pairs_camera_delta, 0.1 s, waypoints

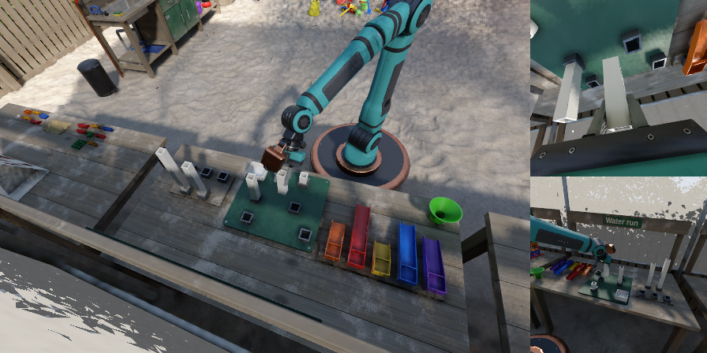R 59 15 875, -21 92 34, 88 33 -34, 30. Camera 893, -11 -58 -81

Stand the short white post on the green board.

position x=+48 y=+60 z=+15 rotation rx=-0.6 ry=-3.6 rz=-6.0 grip=-11
